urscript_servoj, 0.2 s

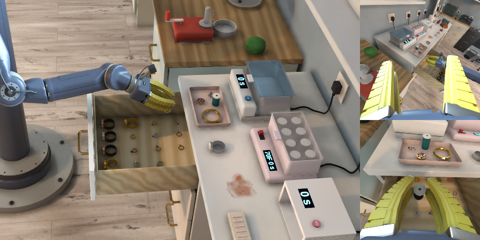R joints 20 22 -31 85 9 -41 -135, 730 -225 173, 88 11 -47, 13 -99 1, 26. L joints 47 45 -49 119 70 -50 -134, 632 103 492, 59 -72 -38, -63 -70 34, 110. Camera 775 -1660 1478, 0 72 -70, 99 8 8
servoj([0.3466, 0.3905, -0.5464, 1.4873, 0.1523, -0.7122, -2.3489]) # right
rq_move(194) # right
servoj([0.8286, 0.7922, -0.8494, 2.0703, 1.2225, -0.8698, -2.3460]) # left
rq_move(0) # left

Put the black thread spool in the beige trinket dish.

servoj([0.3906, 0.4014, -0.5462, 1.5907, 0.2371, -0.8773, -2.3150]) # right
rq_move(202) # right
servoj([0.8286, 0.7916, -0.8493, 2.0705, 1.2207, -0.8716, -2.3438]) # left
